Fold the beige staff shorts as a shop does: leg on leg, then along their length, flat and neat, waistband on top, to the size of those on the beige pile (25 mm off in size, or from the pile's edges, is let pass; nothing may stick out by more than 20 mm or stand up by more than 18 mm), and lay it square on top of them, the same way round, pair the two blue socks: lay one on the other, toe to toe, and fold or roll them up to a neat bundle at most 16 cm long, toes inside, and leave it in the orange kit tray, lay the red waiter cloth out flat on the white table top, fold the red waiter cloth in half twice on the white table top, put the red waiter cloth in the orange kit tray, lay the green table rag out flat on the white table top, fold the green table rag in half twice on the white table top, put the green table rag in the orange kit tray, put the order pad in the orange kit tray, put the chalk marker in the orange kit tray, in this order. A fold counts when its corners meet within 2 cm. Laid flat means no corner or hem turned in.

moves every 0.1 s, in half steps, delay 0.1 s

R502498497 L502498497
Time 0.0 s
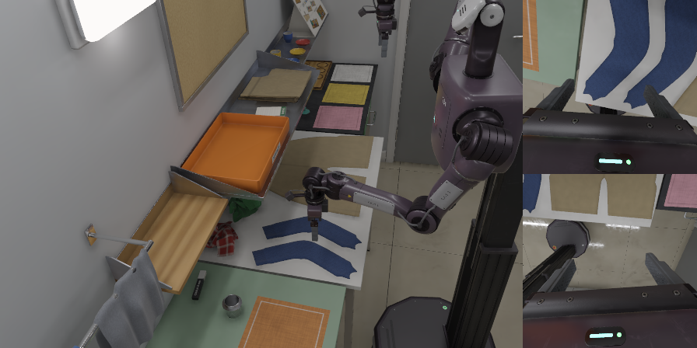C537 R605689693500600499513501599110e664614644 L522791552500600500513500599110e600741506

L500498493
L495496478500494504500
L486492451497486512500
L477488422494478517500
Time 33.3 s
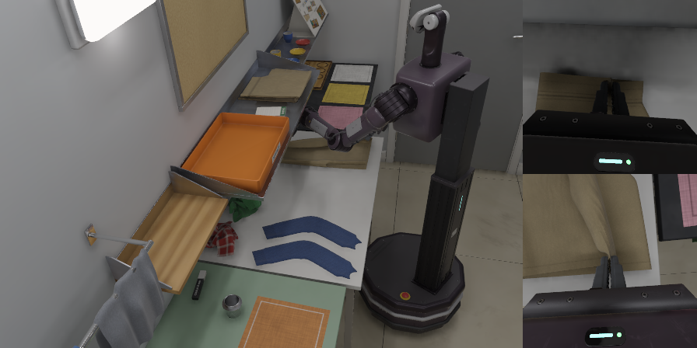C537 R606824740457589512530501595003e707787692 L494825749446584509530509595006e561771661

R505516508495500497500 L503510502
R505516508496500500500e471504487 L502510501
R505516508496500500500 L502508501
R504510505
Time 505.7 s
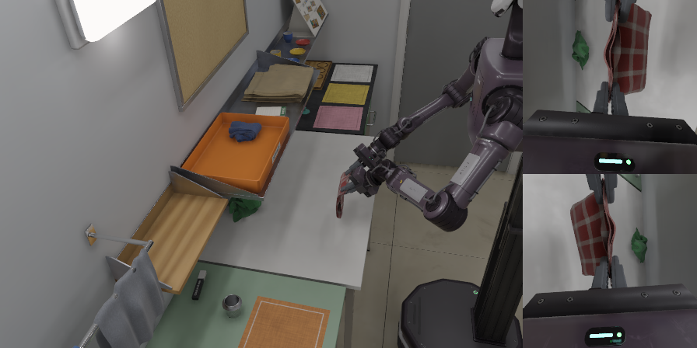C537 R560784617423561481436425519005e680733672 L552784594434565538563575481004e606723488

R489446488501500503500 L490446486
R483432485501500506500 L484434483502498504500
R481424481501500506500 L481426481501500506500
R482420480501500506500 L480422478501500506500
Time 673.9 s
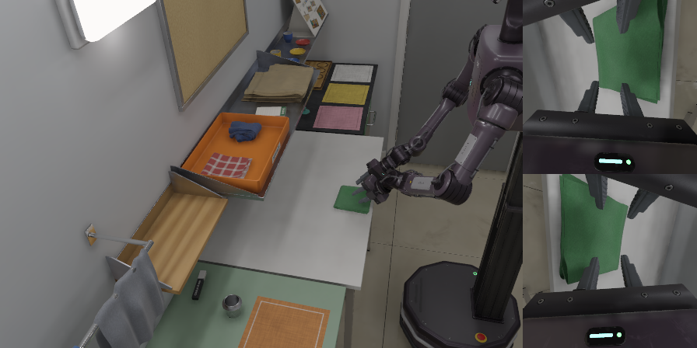C537 R579820643427568501432427502034e685740686 L572820624439568540557573462034e627735529

hold
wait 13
R497510486 L501510498
R492522474 L500522496
R494524480 L501526494
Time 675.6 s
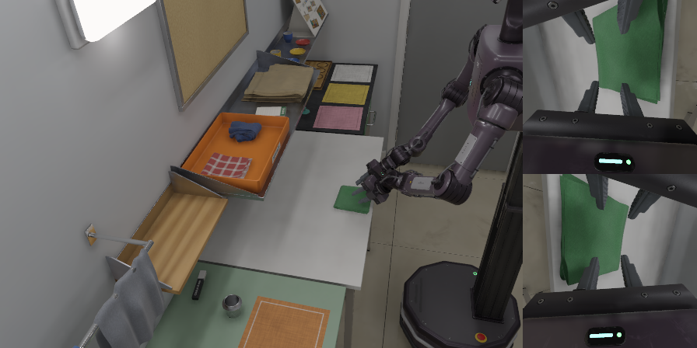C537 R579821642427568501432427502034e684741685 L572821624439568540557573462034e627736529

R500524493503500499500 L500524496
R503520499 L503520499
R502514501 L503514502
R504506500 L504506500
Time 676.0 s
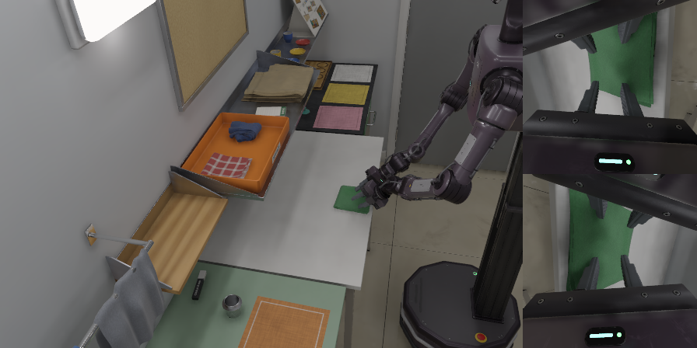C537 R578826639427568502432427501034e682742680 L572826623439568540557573463034e628737532

R508500498 L508502498
R511500497 L512502496
R515500495 L518502494
R519500495 L523502493
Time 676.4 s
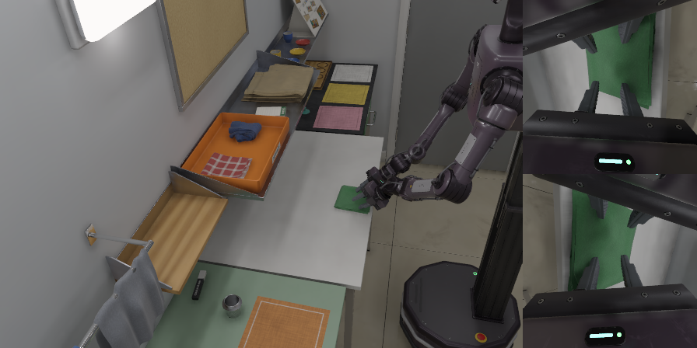C537 R579827639427568502432427501034e682742680 L573827623439568540557573463033e629737532

R522498495 L526502492
R522498495 L524502491
R520500494 L524502491
R518500494 L522502490
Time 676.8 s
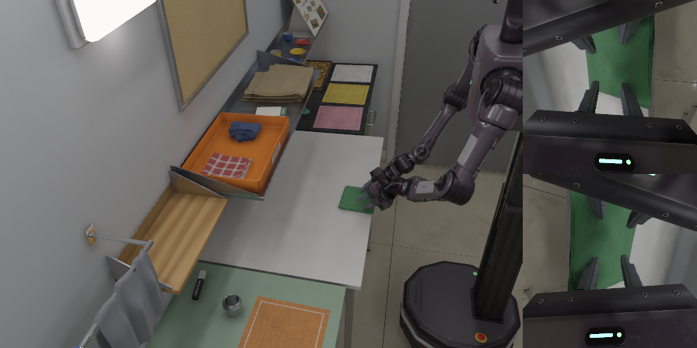C537 R583827637427568502432427501034e685742681 L577827622439568540557573463033e630738530

R515498495 L520502494
R512498496 L515502495
R508500498 L511502497
hold
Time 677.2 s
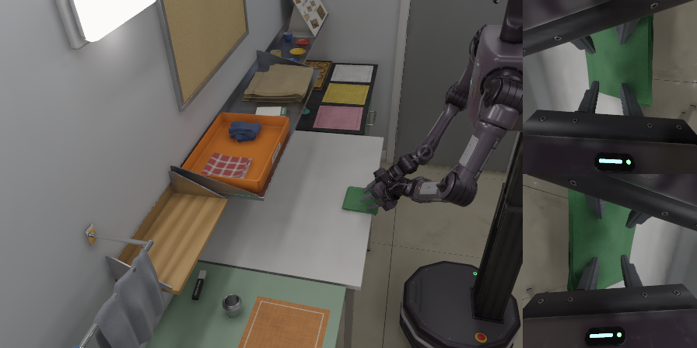C537 R586827636427568502432427501034e687742681 L581827621439568540557573463033e632738529

L504500498
R503494499 L504496498
R503486499 L503490499
R502478501 L501480498
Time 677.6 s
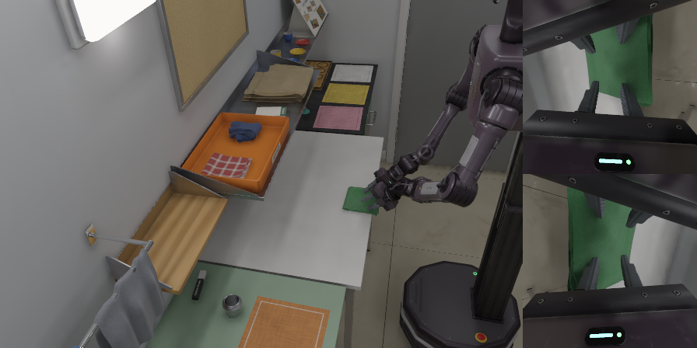C537 R587827636427568502432427501034e687742681 L581827621439568540557573463033e632738528

R502472501499500502500 L501472498
R506478499 L506478499501500503500
R512486500500500504503 L512486496504498505503
R524486503501500510500 L521486489506498509500
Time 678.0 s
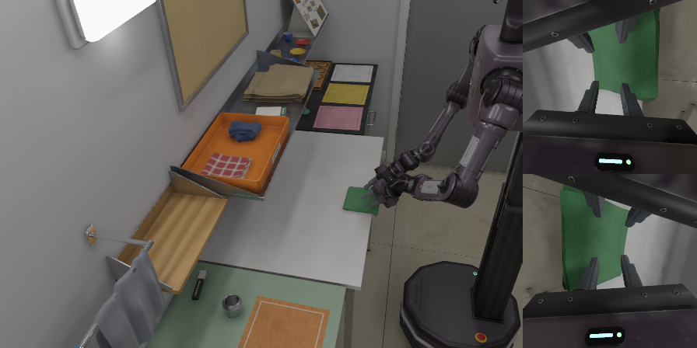C537 R587822636427568501432427502034e688742684 L581822621439568540557573463034e631737526

R532482501499502516505 L528482485507500511505
R539482501498502518500 L537482483510500514500e511500486
R543484503499502521507 L536484480513498517503
R539492505499502521500 L533492481513496517500
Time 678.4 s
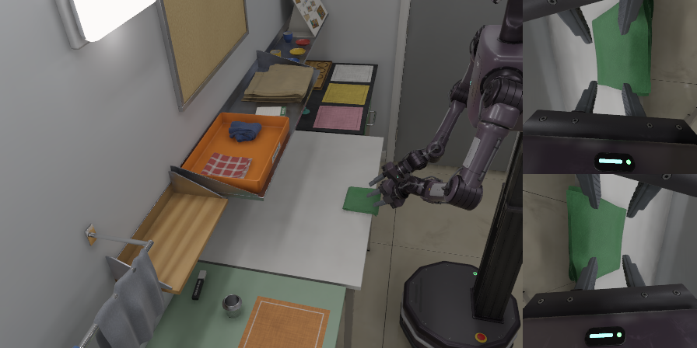C537 R593819637420560502440420502039e694741686 L587819618433561544551580468039e634736522

R538500507499502521503 L532498482513498517503
R538506507500502523500 L530506481512498519500
R536512506499502525503 L529512483513498520503
R531516507500502523500 L526516485514498518500
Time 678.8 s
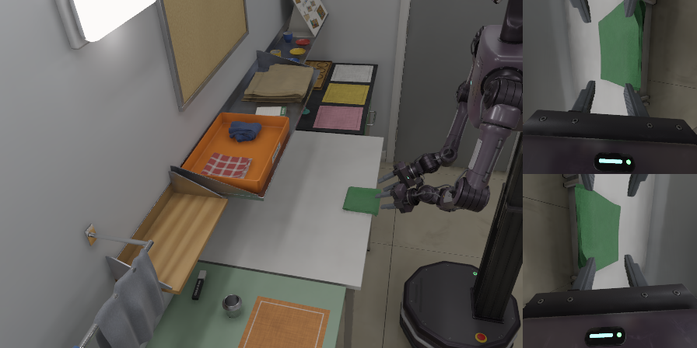C537 R602819638411546503454411504045e699742684 L594819613425547547540588477045e640739523

R526520507500502523500 L520520487514498518500
R517526506498502522500 L512526491513496517500
R509532505499504521504 L506532494511496516504
R504532505499504516500 L502534497509498515500
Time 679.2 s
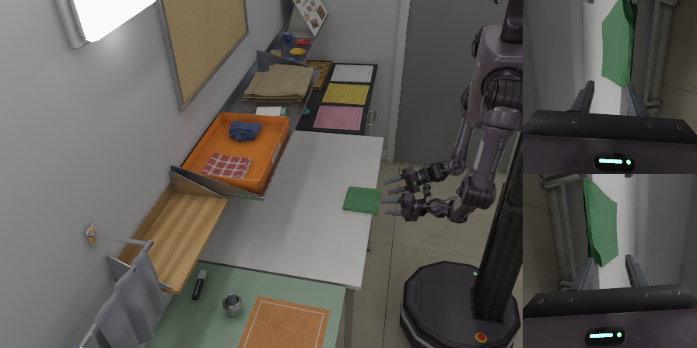C537 R607823640405530503470405505048e701745675 L598823610419531550528595487048e649744531

R503532502499502513500 L499532497507500511500
R501528503501500510500 L494524499505498510500
R502520501501500506500 L499518497503498507500e541498605
R506512501 L509514496e524494564
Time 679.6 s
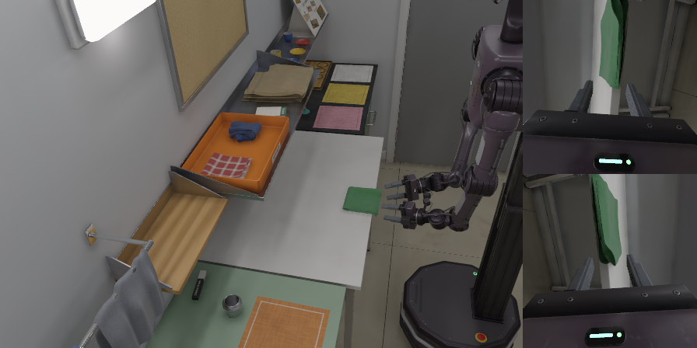C537 R607830640402519504481402506052e695747657 L597830610416519551518598494052e659747552

L510510495e509498524
L504502498e501500506
Le497500501
hold
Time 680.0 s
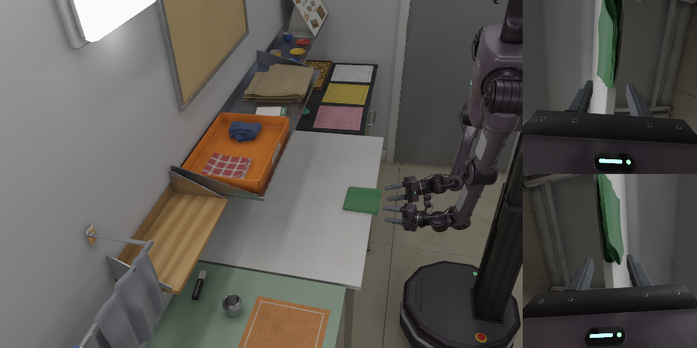C537 R608832640402519505482402506052e693747652 L599832610416518551518598494052e662747560

hold
hold
hold
hold
Le499502478
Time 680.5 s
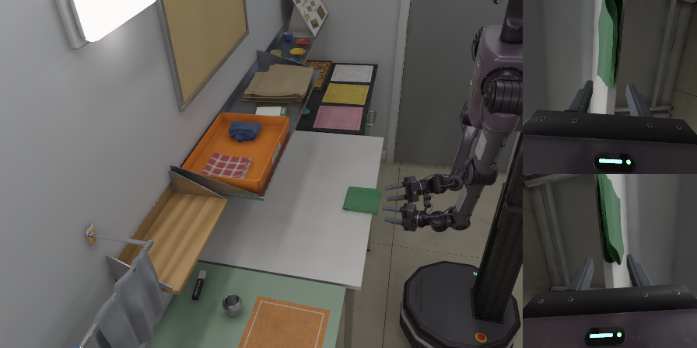C537 R608832640402519505481402506052e693747652 L598832610416518551518598494052e662747560

Le502504463
L501500498e506502464
Le511500471
hold
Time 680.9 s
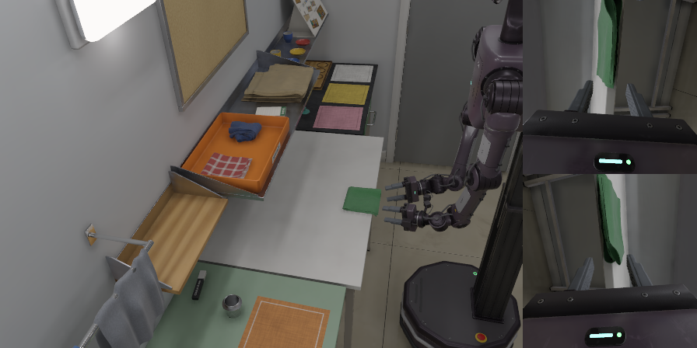C537 R608832640402519505481402506052e693747652 L598832610416518551518598494052e663747554

Le514498478
L502498501
Le518498478
Le523498479
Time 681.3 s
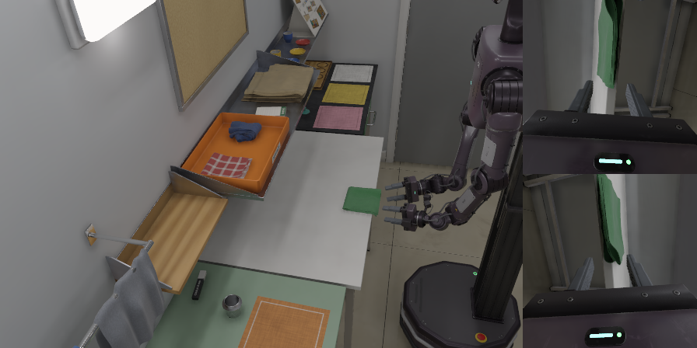C537 R608832640402519505482402506052e693747652 L599832610416518551518598494052e666747550

R499500502 L497500501
R490500508 L490502508
R480500513 L482502514
R472502511 L475504517
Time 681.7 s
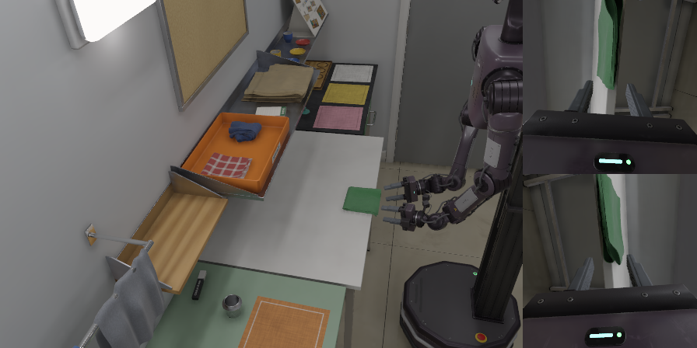C537 R606832641402519505482402506052e692747652 L597832611416518551518598494052e668747549

R469502504 L472502518
R469500500 L476500516
R475498499500500500493 L478500512501500498492
R484498499 L485500509
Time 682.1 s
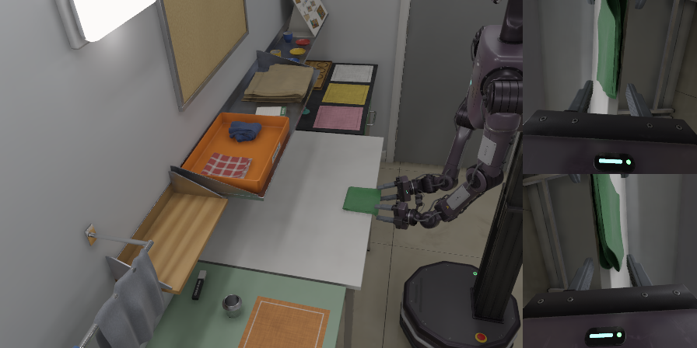C537 R599832643402519505482402506052e687747649 L591833615416518551518598494052e664747555

R490500501500500500482 L492498505500500500481
R497500501e496498495
R500498500500500500490e503500502 L503496499500500500472e506500494
R503498499e507502504 Le507502488
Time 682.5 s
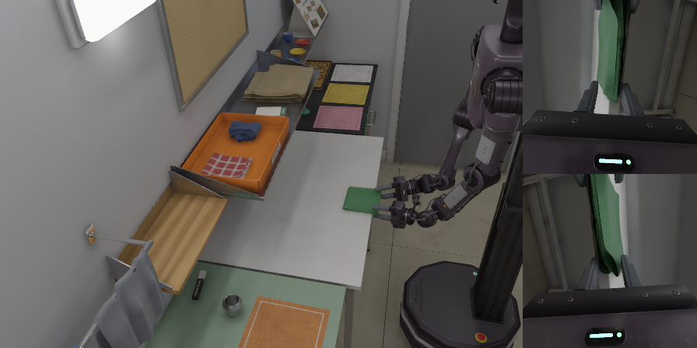C537 R597832643402519505482402506027e685746648 L589833616416519551518598494029e662747556

R506498499500500500497e505502503
Re502500501 L503498499
hold
hold
